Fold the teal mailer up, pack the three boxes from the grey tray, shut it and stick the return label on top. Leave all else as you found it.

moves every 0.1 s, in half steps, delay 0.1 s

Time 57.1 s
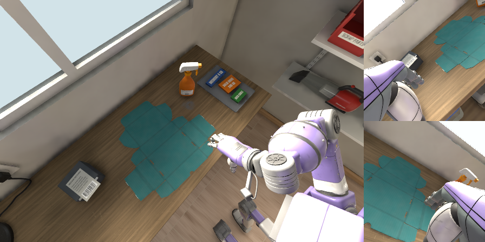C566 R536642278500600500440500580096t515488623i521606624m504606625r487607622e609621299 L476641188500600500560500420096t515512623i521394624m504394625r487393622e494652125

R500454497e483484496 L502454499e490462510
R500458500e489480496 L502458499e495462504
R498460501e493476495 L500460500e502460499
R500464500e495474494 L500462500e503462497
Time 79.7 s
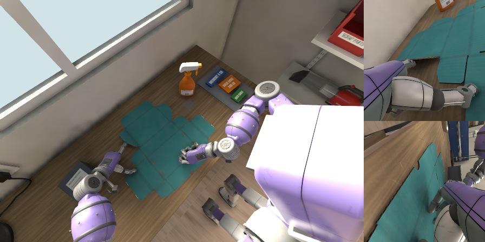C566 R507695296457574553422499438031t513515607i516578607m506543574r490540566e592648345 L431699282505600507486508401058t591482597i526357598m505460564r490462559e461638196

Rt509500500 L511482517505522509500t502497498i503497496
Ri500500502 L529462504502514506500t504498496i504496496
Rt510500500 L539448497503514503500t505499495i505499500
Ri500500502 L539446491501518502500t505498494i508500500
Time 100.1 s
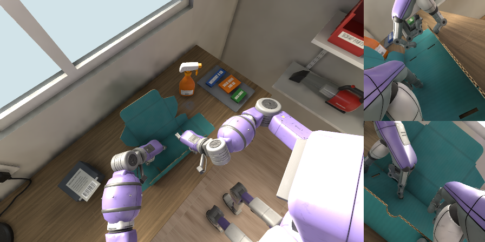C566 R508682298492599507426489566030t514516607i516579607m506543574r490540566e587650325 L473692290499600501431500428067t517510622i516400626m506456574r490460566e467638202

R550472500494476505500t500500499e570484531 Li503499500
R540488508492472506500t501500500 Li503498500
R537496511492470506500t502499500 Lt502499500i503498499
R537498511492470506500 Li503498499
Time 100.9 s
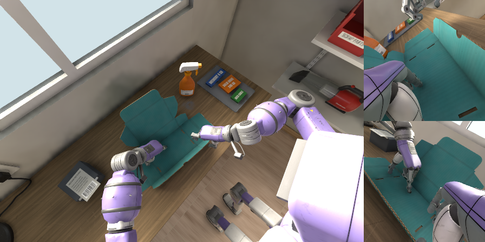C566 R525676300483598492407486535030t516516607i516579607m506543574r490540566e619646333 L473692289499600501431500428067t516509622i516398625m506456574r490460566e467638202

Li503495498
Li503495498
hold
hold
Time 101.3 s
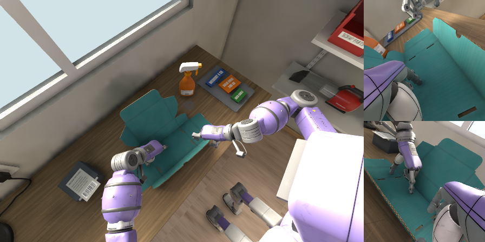C566 R525676300482598492407486534030t516516607i516579607m506543574r490540566e622646333 L473693289498600500431499428069t516509622i517393623m506456574r490460566e466638202

hold
R505516503497486500500 Li501500500
R512532505493472501500
R514540507491466502500 Li501501500
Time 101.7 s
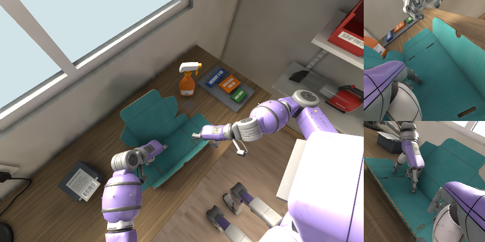C566 R527679300483598488404487525030t516516607i516579607m506543574r490540566e626646332 L473693289498600500431499428069t516508622i516393623m506456574r490460566e466638203

R511542507491468502500 Li501503501
R498556507494476502500e515506496 Li500505502
R485566510496484501500 Li500507503
R475534529 Li500509503
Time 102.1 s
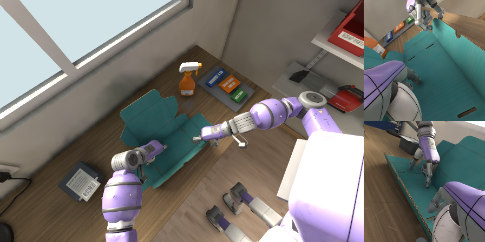C566 R528689301485597481401486508030t516516607i516579607m506543574r490540566e631647331 L473693289499600500430499428069t516509622i516394623m506456574r490460566e466638203

R467494551500498500500 Li500510503
R452472552 Li500511503
R437476537 Li501512503
R426488514 Li501513503
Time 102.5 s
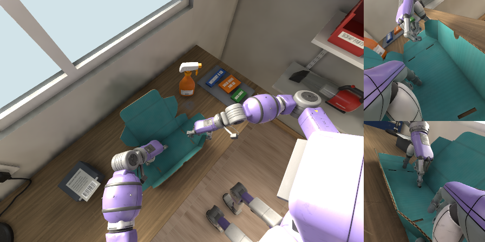C566 R517688310485597480401486506031t516515607i516579607m506543574r490540566e622647333 L473693289499600500430500428069t515510622i515395624m506456574r490460566e467638203

R424498496 Li501514504
R431504474e431504495 Li501514504
R447508458 Li501513503
R465510454
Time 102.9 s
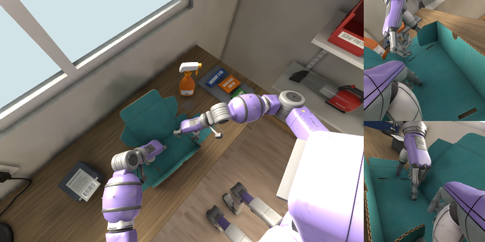C566 R505688307485597480401486506031t516515607i516579607m506543574r490540566e610647332 L473693290499600501430500428069t516510622i515396624m506456574r490460566e466638203

R480512460
R490510475
R495500491 Li501513503
R502460509
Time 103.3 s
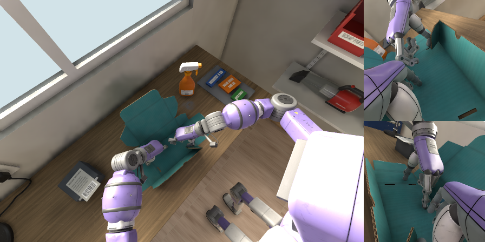C566 R501689300485597480401486507031t516515607i516579607m506543574r490540566e604650331 L473692290499600501430500428069t516510622i515396624m506456574r490460566e467638202

R508422525500502500500
R518426547504510499500
R529456564507518496500
R539492579510528497500e547480510
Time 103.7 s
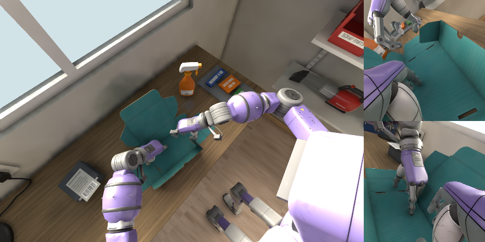C566 R505676309484597484402486513031t516515607i516579607m506543574r490540566e608643334 L473692290499600501430500428069t516510622i515396624m506456574r490460566e467638203

R543520584513532497500e555492507
R545532590513536497500
R541534591512534495500
R507526590510524497500
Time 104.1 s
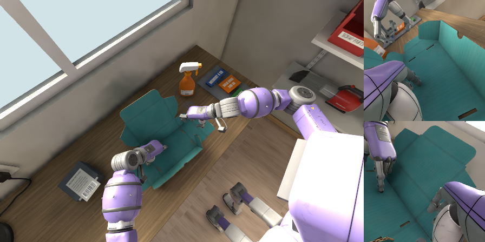C566 R514680326484599495407486534031t516515607i516579607m506543574r490540566e617642334 L473692290499600501430500428069t516510622i515396624m506456574r490460566e467638202

R471524584506514498500
R457542564504508499500
R461562535e462520492
R468560503
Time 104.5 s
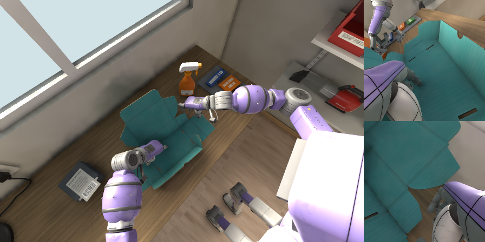C566 R509688342485599501410486542031t516515607i516579607m506543574r490540566e615644334 L473692290499600501430500428069t516510622i515396624m506456574r490460566e467638202

R478538477500498500500
R510508465494488499500 L498522491i500513503
R539484468490478498500
R537478472486472496500
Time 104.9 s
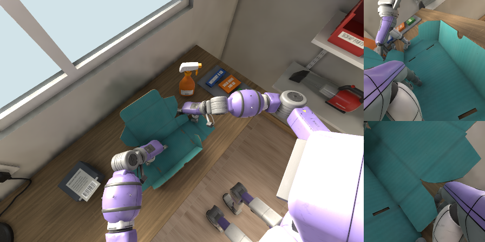C566 R510693336486599496407488535031t516515607i516579607m506543574r490540566e615646333 L473692289499600501430500429069t516510622i515396624m506456574r490460566e467638202

R520482473482468494500
R512486474481466492500m500500501 Li501513503
R507486471484466493500
R497490456484466493500 Li501513503
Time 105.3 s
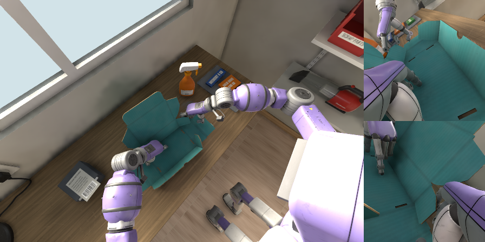C566 R514689331492598483401495516031t516515607i516579607m506543574r490540566e616643334 L474692289499600501430500429069t515510622i515396624m506456574r490460566e467638202

R483496442485470491500
R467504444492480494500m500500499
R456508453497492497500i500499500e451500494
R457510470
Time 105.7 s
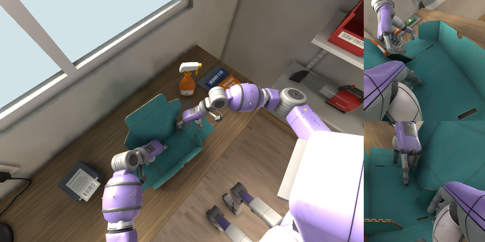C566 R510688320500597474400499498031t516515607i516579607m506544574r490540566e609644333 L474692289499600501430500428069t515510622i515396624m506456574r490460566e467638202

R462510485
R476508496
R489498499i500501501
R507460505
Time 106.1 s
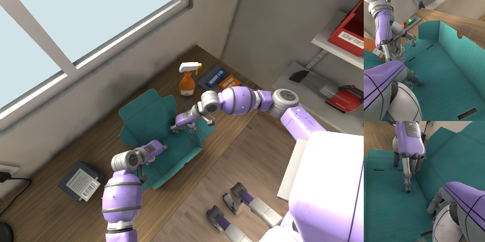C566 R504690316500597474400500498030t516515607i516577607m506543574r490540566e602644332 L473692289499600501430500428069t515510622i515396624m506456574r490460566e467638202

R518422506500498500500 Li502513503
R517418504503490500500
R506442498508482501500
R492470494513474503500i500500499
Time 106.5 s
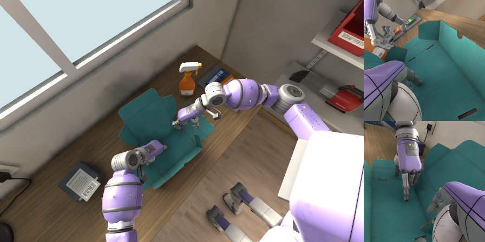C566 R507675317501597477400499491030t516515607i516578608m506543574r490540566e603638334 L473692290499600501430500428069t516510622i515396624m506456574r490460566e467638202

R485492489513468503500e472486497
R481502487514466504500
R481504487514466504500
R480504488514466504500
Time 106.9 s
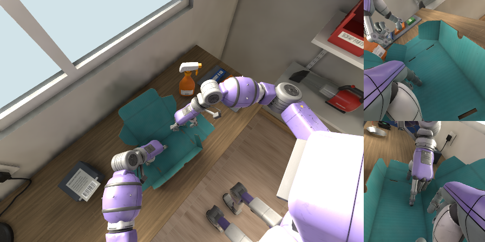C566 R504674315503599488406499467030t516515607i516578607m506543574r490540566e597636333 L473692290499600501430500428069t516510622i515396624m506456574r490460566e467638202

R479504487515466503500
R480504485515466503500
R484504487514468504500
R489502493508480504500
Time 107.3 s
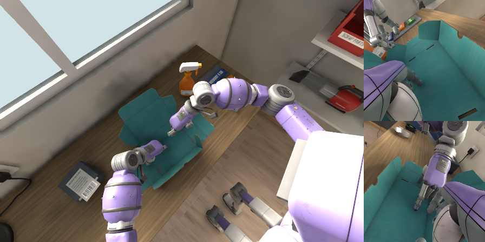C566 R500674312502600499417501445030t516515607i516578607m506543574r490540566e590636331 L473692290499600501430500428069t516510622i515396624m506456574r490460566e467638202

hold
hold
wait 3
R500504500
hold
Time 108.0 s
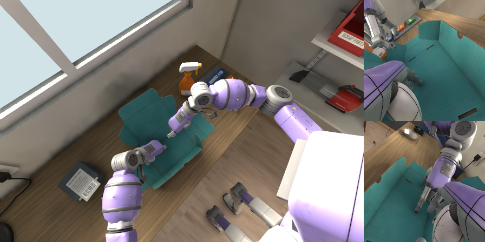C566 R499674312501600501418501442030t516515607i516578607m506543574r490540566e589636330 L473692290499600501430500428069t516510622i515396624m506456574r490460566e467638202

hold
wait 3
Rt500499501i500501501 L496518493t502496503i500514504
Rt499494508i499506509 L492504499496498501500t500485503i500515502
Rt499494509i499504509 L484482503496496501500t500483499i500516498
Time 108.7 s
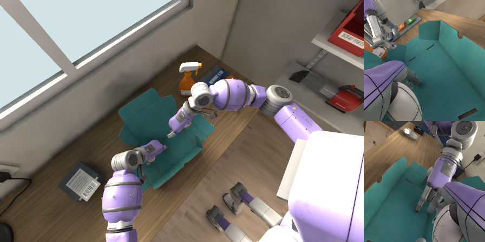C566 R500675312501600501418501442032t516515608i516579608m506543574r490540566e590636330 L473692290499600500430500428068t516509623i515397625m506456574r490460566e467638202

Ri499504507 L476448496t499487496
Ri500502503 L477420485498496501500t499492489i500507489
R500500500t500499501 L485418469500490497500t500491485i500509484
R499502498t500499501 L491436458501484494500t501487495i500510497m500500499r500500499e496472449
